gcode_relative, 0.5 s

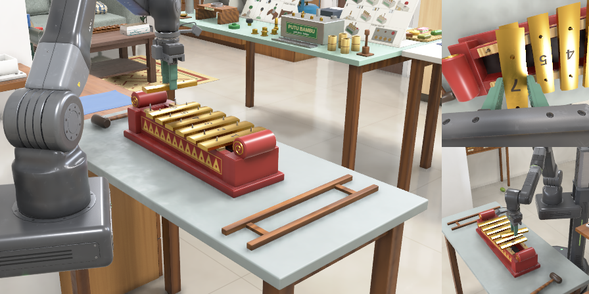R 358 514 969, 0 0 -100, 33 -94 0, 36. Base. Camera 187 -1141 1441, 18 91 -37, 98 -19 -1

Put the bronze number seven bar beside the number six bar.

G91 G1 X-16.2 Y40.5 Z-40.5 A-0.1 B0.1 C6.7 S0.5
